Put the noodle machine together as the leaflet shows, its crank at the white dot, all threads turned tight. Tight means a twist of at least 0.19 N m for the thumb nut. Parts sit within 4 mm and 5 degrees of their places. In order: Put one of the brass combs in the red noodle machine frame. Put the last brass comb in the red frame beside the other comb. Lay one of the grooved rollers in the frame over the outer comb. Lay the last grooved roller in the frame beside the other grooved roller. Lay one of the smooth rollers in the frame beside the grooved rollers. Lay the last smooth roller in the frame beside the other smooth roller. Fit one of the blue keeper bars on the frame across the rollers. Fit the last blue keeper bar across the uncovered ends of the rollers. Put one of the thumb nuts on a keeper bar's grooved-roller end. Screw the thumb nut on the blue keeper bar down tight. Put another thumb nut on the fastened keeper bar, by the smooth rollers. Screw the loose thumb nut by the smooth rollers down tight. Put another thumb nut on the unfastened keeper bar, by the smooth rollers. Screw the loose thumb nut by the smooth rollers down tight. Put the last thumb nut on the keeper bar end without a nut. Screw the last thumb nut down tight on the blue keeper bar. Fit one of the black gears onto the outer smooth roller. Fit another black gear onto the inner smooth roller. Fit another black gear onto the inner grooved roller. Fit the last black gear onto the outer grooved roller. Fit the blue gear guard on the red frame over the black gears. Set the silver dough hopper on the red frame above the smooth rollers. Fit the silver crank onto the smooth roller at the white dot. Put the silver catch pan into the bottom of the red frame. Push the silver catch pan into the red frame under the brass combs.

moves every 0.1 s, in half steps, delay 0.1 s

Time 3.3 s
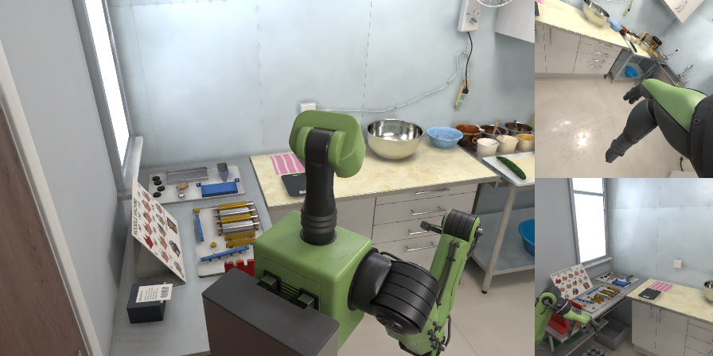C530 R630707480500600500565500576096t515488623i524605624m506606625r490540566e590717425

B505500437
B504500443
B504500450
B503500457
R499500501 B503500463
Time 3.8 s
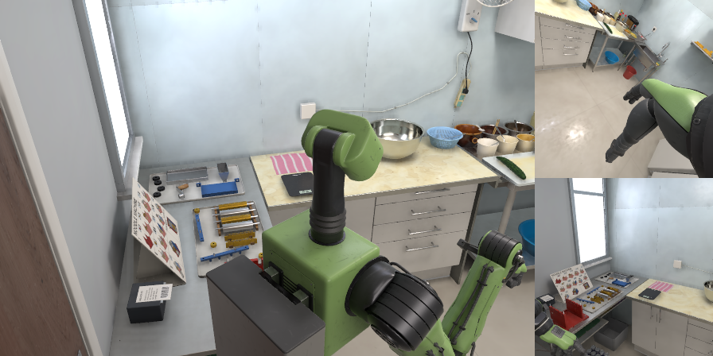C530 R645707455500600500580500560096t515488623i524605624m506606625r490540566e594717411

B502500471
B501500480
B501500488
R499500501
R500500503 B504500501
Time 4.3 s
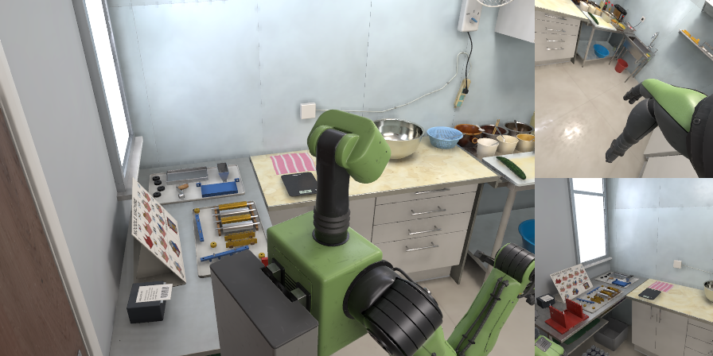C530 R649707444500600500584500554096t515488623i524605624m506606625r490540566e595717406

B511500506
B519500510
B526500514
B533500517
B540501521
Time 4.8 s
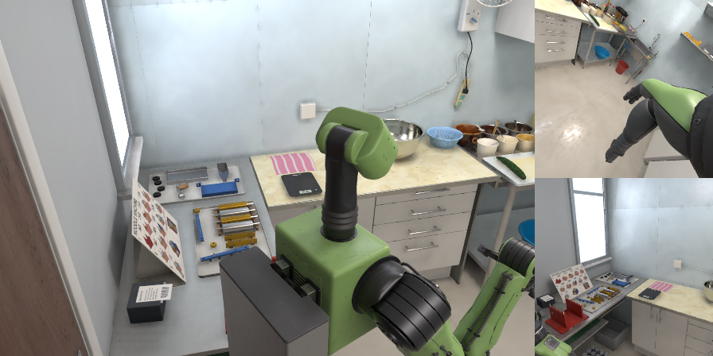C530 R655707454500600500583500556096t515488623i524605624m506606625r490540566e604717415

R500500503 B546501524
B551501525
B557501527
R503502503500500500500 B561502530
B565502532
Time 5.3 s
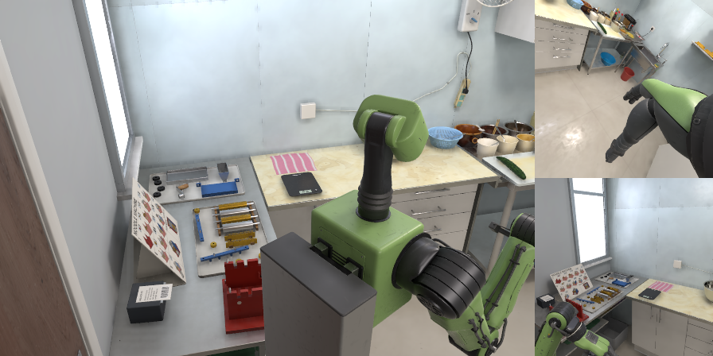C530 R673706482500600500577500564096t515488623i524605624m506606625r490540566e626717440

B568502533
B570502534
B571502535
R499500501 B572502535
B573503536
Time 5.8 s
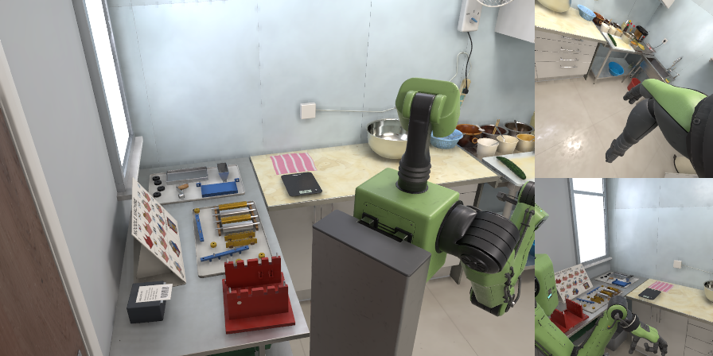C530 R692707524500600500568500573096t515488623i524605624m506606625r490540566e652717476

B572503536
B570502533
B567502531
B563502531
B559502529
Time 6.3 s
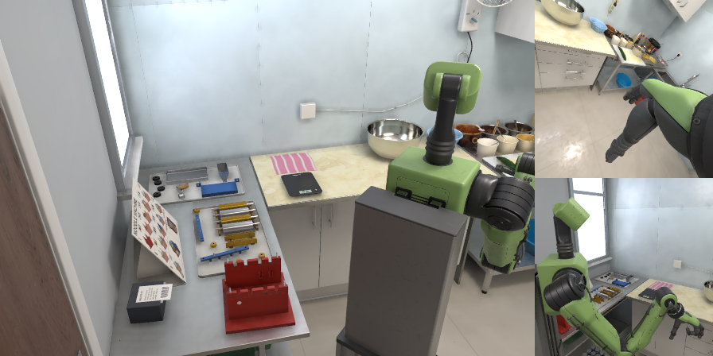C530 R706707568500600500558500582096t515488623i524605624m506606625r490540566e672717515

B555502526
B550502524
R499498499 B544501521
B538501517
B531501514
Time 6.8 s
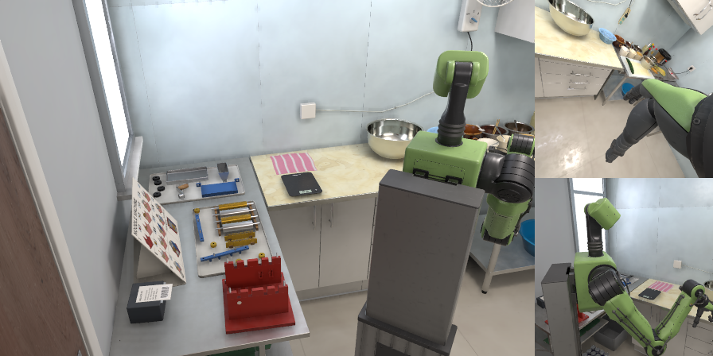C530 R712707601500600500550500587096t515488623i524605624m506606625r490540566e683716543

B524501511
B517500507
R499498496 B509500504
B503500503
B500500505
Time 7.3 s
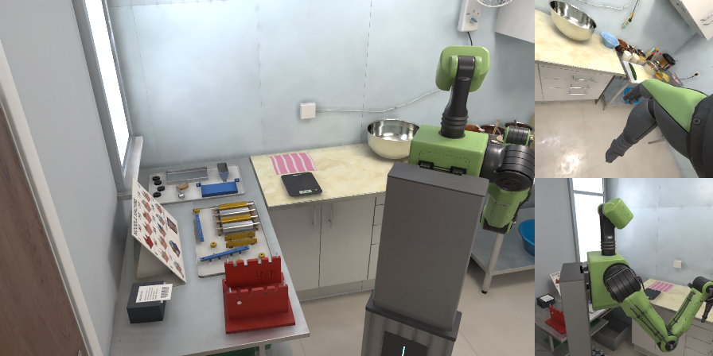C530 R714707613500600500547500588096t515488623i524605624m506606625r490540566e686716552

B499500510
B499500515
B500500519
B500500523
R499500501 B500500527
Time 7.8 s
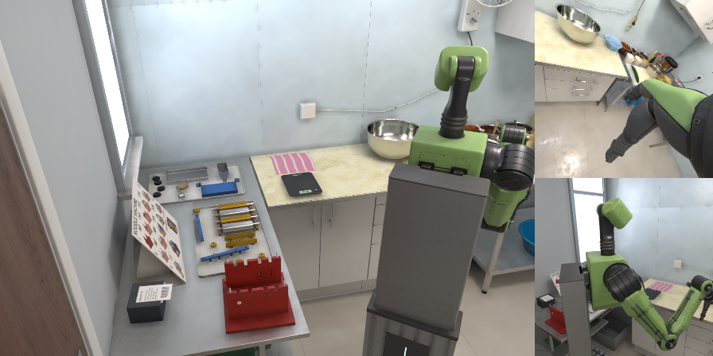C530 R709707616500600500543500590096t515488623i524605624m506606625r490540566e684717555

B500500531
B500500536
B500500540
B500500544
B500500547
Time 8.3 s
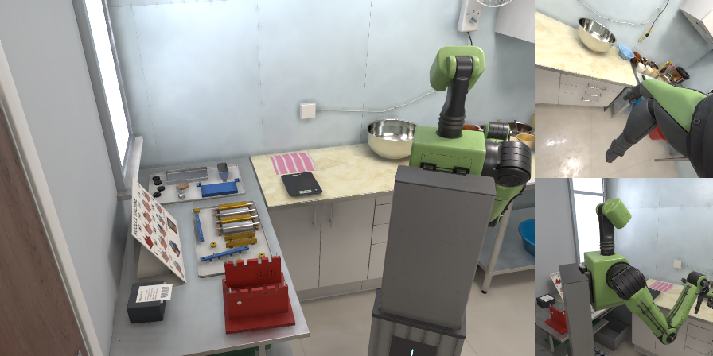C530 R695707628500600500531500595096t515488623i524605624m506606625r490540566e677717564

B500500551
B500500555
R499500501 B500500559
B500500562
B500500565
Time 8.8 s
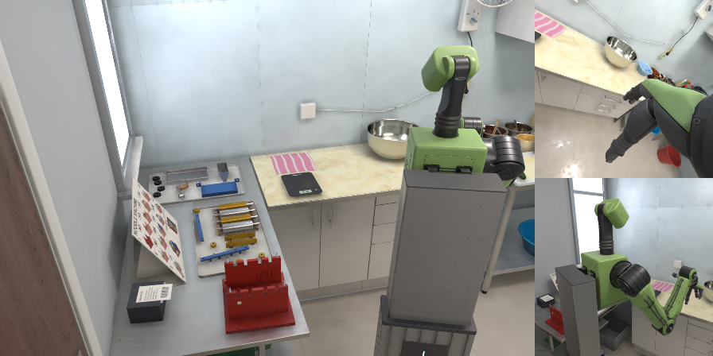C530 R670707641500600500511500599096t515488623i524605624m506606625r490540566e665716575

B500500568
B500500571
B500500574
B500500576
B500500578
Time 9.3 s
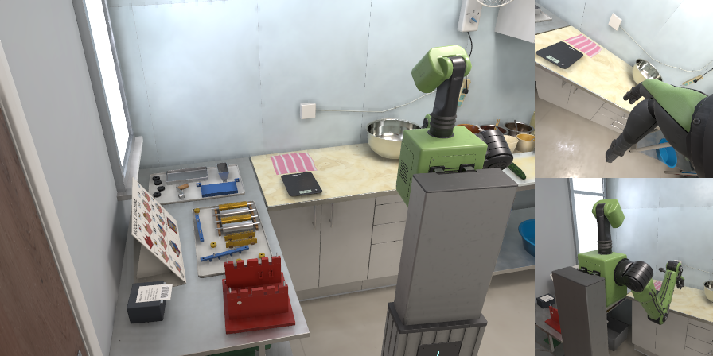C530 R635707651499600500484500599096t515488623i524605624m506606625r490540566e647716586

R499500499 B500500580
B500500582
B500500583
B500501585
B500501587
